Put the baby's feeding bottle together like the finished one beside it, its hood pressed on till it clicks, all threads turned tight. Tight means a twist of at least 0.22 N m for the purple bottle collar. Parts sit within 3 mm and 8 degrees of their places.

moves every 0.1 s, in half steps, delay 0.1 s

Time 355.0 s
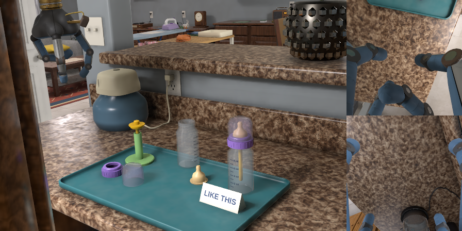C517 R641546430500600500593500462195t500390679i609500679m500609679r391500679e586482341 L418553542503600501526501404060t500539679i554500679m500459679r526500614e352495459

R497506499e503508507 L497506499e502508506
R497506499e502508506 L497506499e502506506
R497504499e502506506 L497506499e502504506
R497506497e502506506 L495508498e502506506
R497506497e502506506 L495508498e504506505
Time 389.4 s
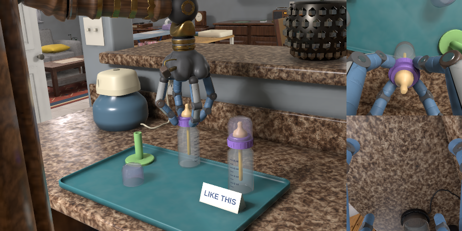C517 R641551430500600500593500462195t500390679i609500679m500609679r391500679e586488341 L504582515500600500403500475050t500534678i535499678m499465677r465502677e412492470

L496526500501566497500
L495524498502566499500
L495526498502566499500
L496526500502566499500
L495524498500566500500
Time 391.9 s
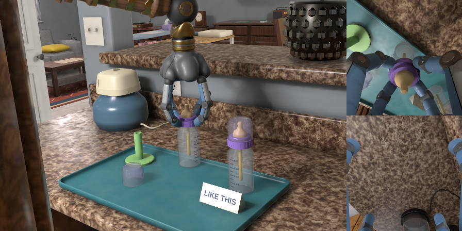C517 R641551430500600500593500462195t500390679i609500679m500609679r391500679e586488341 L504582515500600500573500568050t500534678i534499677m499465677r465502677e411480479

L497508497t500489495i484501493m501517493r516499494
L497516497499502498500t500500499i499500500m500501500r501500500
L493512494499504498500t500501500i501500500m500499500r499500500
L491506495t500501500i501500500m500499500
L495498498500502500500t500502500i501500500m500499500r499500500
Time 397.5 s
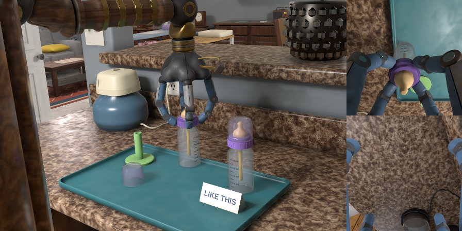C517 R641551430500600500593500462195t500390679i609500679m500609679r391500679e586488341 L504583515501600500501500400050t500535677i534500678m498465678r465500677e416501458

L494542496500524500500
L492542497500522500500
L492544497498522501500
L491544495498522501500
L491542495500522500500
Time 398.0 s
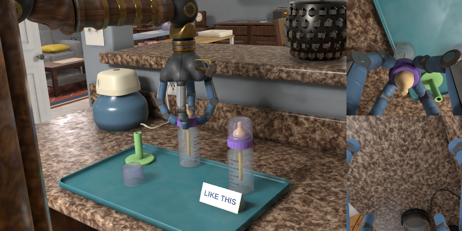C517 R641551430500600500593500462195t500390679i609500679m500609679r391500679e586488342 L504583515501600500478500402050t500535677i534501677m499466677r465500677e417499460

L491542495500522500500
L491544495498530501500
L491544495498548501500
L491544495500560500500
L491544495500554500500
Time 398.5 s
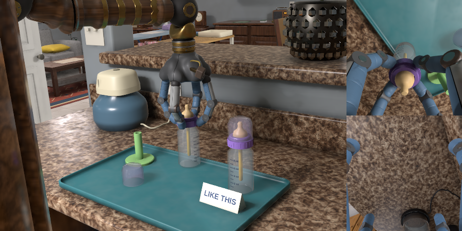C517 R641551430500600500593500462195t500390679i609500679m500609679r391500679e586488342 L504583515501600500449500414050t500535678i534501677m498466677r465500677e416498461

L491544495498538501500
L491544495498526501500
L491544495498522501500
L491544495500522500500
L491544495500522500500
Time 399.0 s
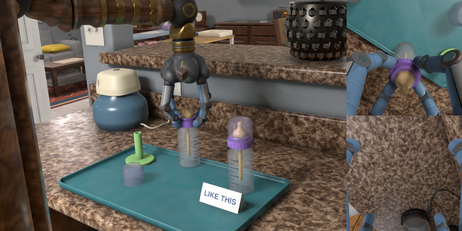C517 R641551430500600500593500462195t500390679i609500679m500609679r391500679e586488342 L504583515501600500424501435050t500535678i534501677m499466677r465500677e415497463

L491544495498522501500
L492544497498522501500
L494544496501526502500
L493544494501544502500
L491544495500560500500
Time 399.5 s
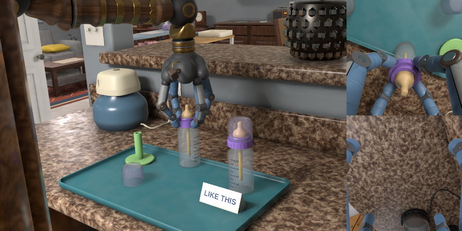C517 R641551430500600500593500462195t500390679i609500679m500609679r391500679e587488342 L504583515501600500412501452050t500535678i534501677m499466677r465500677e415497463

L491542495498564501500
L492542497498566501500
L492544497500566500500
L492544497500566500500
L491544495500566500500
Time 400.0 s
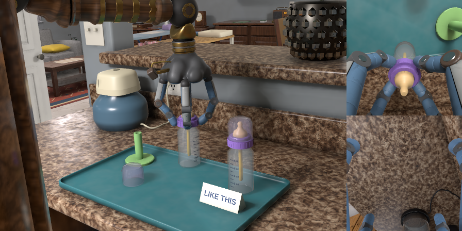C517 R641551430500600500593500462195t500390679i609500679m500609679r391500679e587488342 L504584515501600500401501512050t500535677i534501677m499466677r465499677e414495466

L492542497500566500500
L494542496500568500500
L494544496500568500500
L494544496500566500500
L493542494498564501500
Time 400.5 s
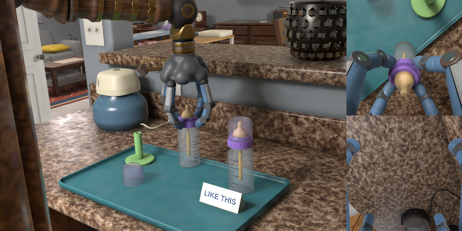C517 R641551430500600500593500462195t500390679i609500679m500609679r391500679e586488342 L504584515501600500427501568050t500535677i534501677m499466677r466499676e413492468

L494542496498562501500
L494542496500560500500
L493544494500560500500
L493542494500560500500
L493542494500560500500
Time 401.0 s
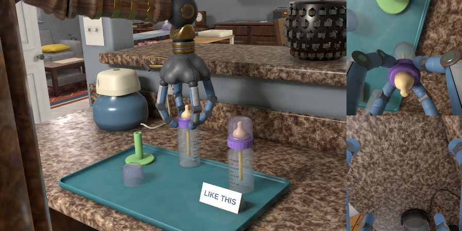C517 R641551430500600500593500462195t500390679i609500679m500609679r391500679e587488342 L504584515500600500470500595050t500535677i534501677m499466677r466499676e412490471

L494542496500560500500
L496542495498562501500
L496544495498562501500
L496542495500558500500
L495542493500546500500
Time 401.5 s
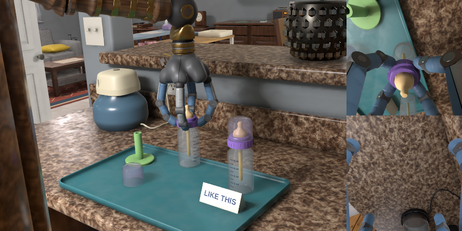C517 R641551430500600500593500462195t500390679i609500679m500609679r391500679e586488342 L504584516500600500531500595050t500534677i534499677m497465677r465499676e412488473

L497542493500530500500
L496542491500522500500
L498500501500492500500
hold
hold
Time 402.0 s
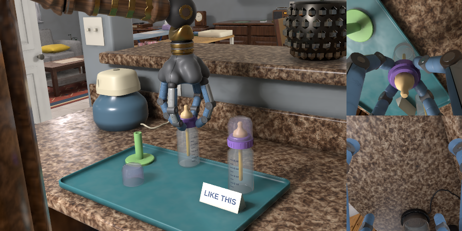C517 R641551430500600500593500462195t500390679i609500679m500609679r391500679e586488341 L503584516501600500549500587050t500535677i534497677m494465677r465502677e411487474

hold
hold
L497496497500500500500
hold
L497498499
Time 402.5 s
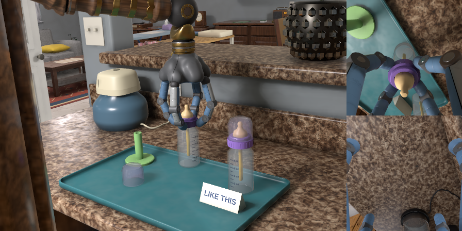C517 R641551430500600500593500462195t500390679i609500679m500609679r391500679e586488341 L503584516499600499547501588050t500535677i534497677m494465678r465502677e411487474

hold
hold
hold
L496502500501502497500t500484493i477502489m503525489r523499490
L496504500t500500501i499500500m500501500r501500500
